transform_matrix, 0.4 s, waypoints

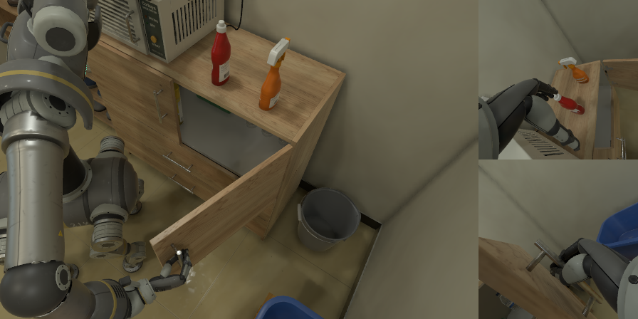R 443 -409 742, 47 88 -7, 88 -47 0, 0, tips 15 38 102, 19 46 106, 5 38 102, -9 38 99, -23 49 91. L 494 108 1180, 0 0 -100, -100 0 0, 81, tips 13 10 103, 18 -89 104, 3 -90 105, -11 -90 102, -24 -88 86. Camera 489 -702 1581, 16 56 -81, 98 -20 6
right matrix: 0.032 0.884 0.466 0.443 0.058 -0.468 0.882 -0.409 0.998 -0.001 -0.066 0.742; gripper: 0.000; thumb: 0.015 0.038 0.102; index: 0.019 0.046 0.106; middle: 0.005 0.038 0.102; ring: -0.009 0.038 0.099; little: -0.023 0.049 0.091
left matrix: 0.001 -1.000 0.000 0.494 -1.000 -0.001 0.000 0.108 0.000 0.000 -1.000 1.180; gripper: 0.081; thumb: 0.013 0.010 0.103; index: 0.018 -0.089 0.104; middle: 0.003 -0.090 0.105; ring: -0.011 -0.090 0.102; little: -0.024 -0.088 0.086

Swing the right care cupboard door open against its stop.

right matrix: 0.033 0.883 0.467 0.446 0.059 -0.468 0.882 -0.410 0.998 -0.002 -0.067 0.742; gripper: 0.005; thumb: 0.013 0.029 0.103; index: 0.019 0.053 0.105; middle: 0.007 0.049 0.104; ring: -0.009 0.048 0.100; little: -0.023 0.057 0.091
left matrix: 0.001 -1.000 -0.001 0.494 -1.000 -0.001 0.000 0.108 0.000 0.001 -1.000 1.180
